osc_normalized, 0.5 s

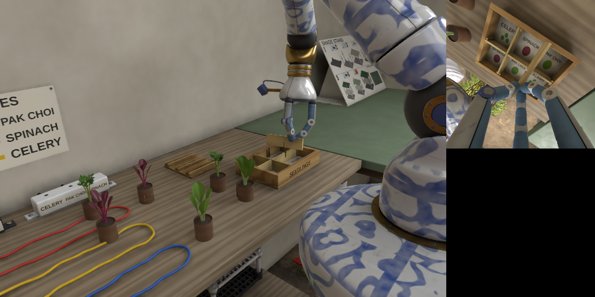R 420 -194 887, -9 24 -97, -1 -97 -24, 0, tips 0 -10 146, 6 4 146, -5 4 146. Base. Camera -25 502 1186, 66 -65 -37, -71 -70 -5

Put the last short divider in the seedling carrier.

[-0.016, -0.010, -0.027, -0.008, -0.002, -0.007, 0.88, 0.000, 0.000, 0.000, 0.000, 0.000, 0.000, 0.000, 0.000, 0.000, 0.000, 0.000, 0.000]
